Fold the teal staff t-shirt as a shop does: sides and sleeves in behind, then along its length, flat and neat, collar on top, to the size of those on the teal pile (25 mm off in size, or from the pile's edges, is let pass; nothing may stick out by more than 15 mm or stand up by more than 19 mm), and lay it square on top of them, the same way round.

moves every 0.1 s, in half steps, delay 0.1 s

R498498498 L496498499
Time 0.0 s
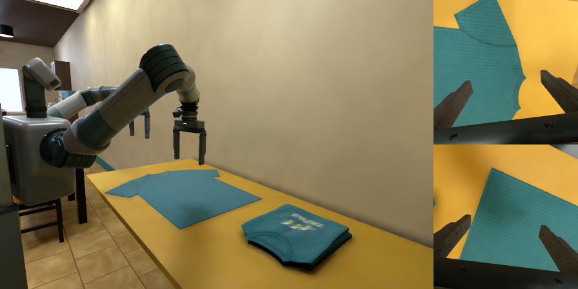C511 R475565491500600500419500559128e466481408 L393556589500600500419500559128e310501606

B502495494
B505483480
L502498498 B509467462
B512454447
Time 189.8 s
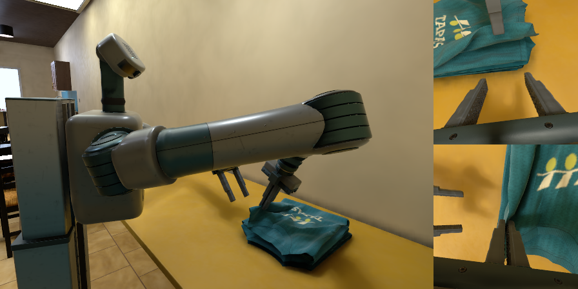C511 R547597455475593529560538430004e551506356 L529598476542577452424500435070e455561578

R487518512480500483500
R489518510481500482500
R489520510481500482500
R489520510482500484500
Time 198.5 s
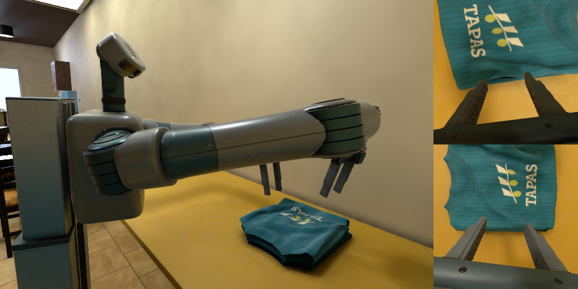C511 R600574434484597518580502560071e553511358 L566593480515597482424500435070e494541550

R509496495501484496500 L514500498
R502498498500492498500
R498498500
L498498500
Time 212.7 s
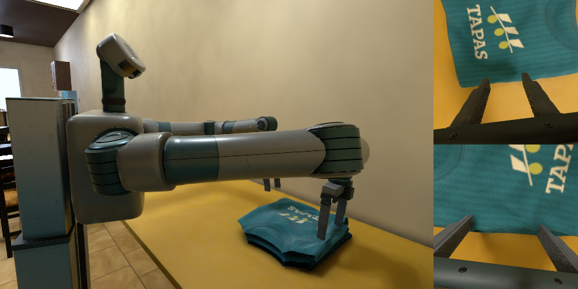C511 R601605431497600504576500565119e555521359 L564590483514598484424500435060e494538551

R496462503504500503496
R496458503507500505500
R497452504507500507493
R495448505509500509500
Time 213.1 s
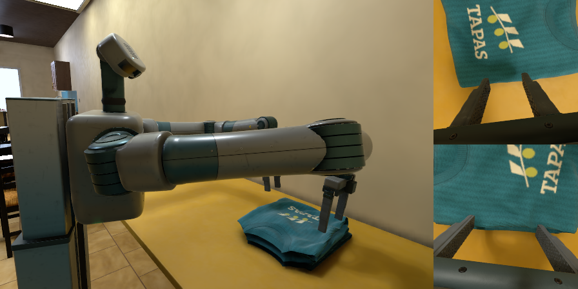C511 R601598431495600507576500565108e554519358 L564590483514598484424500435060e494538551

R495444507511500509492
R493442507512500511500e499486504
R493442507512500511500
R495456505509500509500
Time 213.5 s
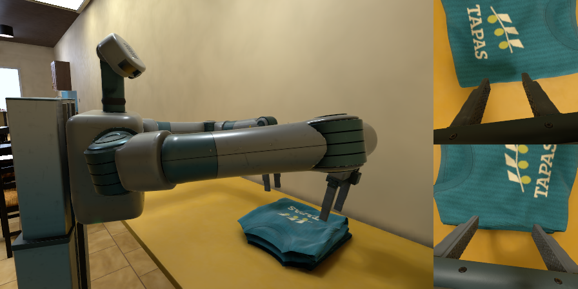C511 R600589433489598513576500565100e554516357 L564590483514598484424500435060e494538551

hold
hold
R498498500
hold
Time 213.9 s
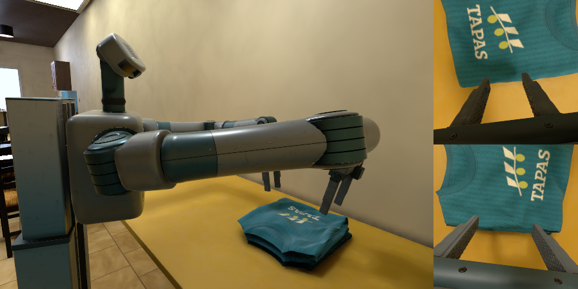C511 R600586433486598516576500565100e554516357 L564590483514598484424500435060e494538551

hold
R491502507502500502503 L501500492498500498509
R484506514504500503506 L506504483496500497521
R477512523505500505500 L509508475493500495500
R475516527507500505504 L510510470493500493512
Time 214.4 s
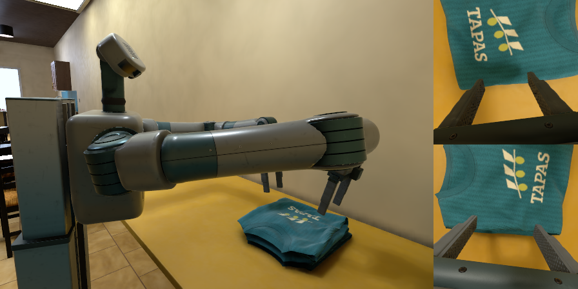C511 R598587435485597518576500565106e554517357 L565590480515597482424500435081e494540550

R472518530507500505500 L512510466493500493500
R472520532509500507504 L514512466493500493510
R470522532509500507500 L514514466491500493500
R470524532509500507504 L512516470491500493509
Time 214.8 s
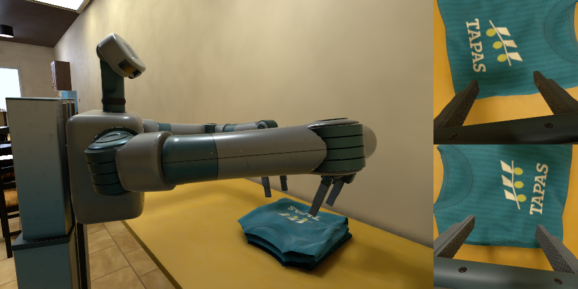C511 R594591440481596522576500565114e554520358 L567593475519596478424500435103e495542548

R472524530507500507500 L509518475491500493500
R474524530507500505503 L509516477493500493506
R475522527507500505500 L507518479493500493500
R477522525507500505500 L506518481493500493504
